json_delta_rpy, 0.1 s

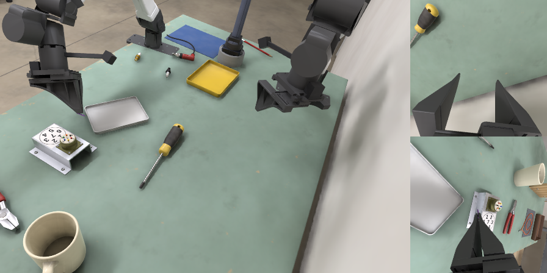R 568 -248 80, 52 36 -78, 74 26 61, 3. L 428 182 166, 10 -4 -99, -64 76 -10, 75. Camera 974 135 555, -69 -12 -71, -32 94 15

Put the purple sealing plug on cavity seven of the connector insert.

{"right": {"position": {"x": 10.5, "y": 2.8, "z": 6.7}, "rotation": {"roll": -6.2, "pitch": -7.1, "yaw": 7.1}, "grip": 0.00}}
